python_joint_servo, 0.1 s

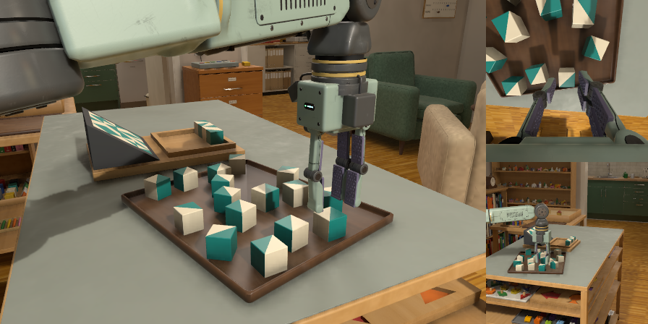R joints 61 102 -86 86 -78 95 -70, 766 -164 66, 0 0 -100, 100 10 0, 40. Torso joints 578. Base. Camera 472 -538 272, 38 86 -33, 91 -41 -2
arm.servo_j([1.061, 1.783, -1.501, 1.497, -1.367, 1.653, -1.218])
arm.gripper.move(0.040)
torso.move(0.578)
base.move(0.000, 0.000, 0.000)

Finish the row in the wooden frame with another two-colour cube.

arm.servo_j([1.064, 1.765, -1.516, 1.510, -1.382, 1.636, -1.221])
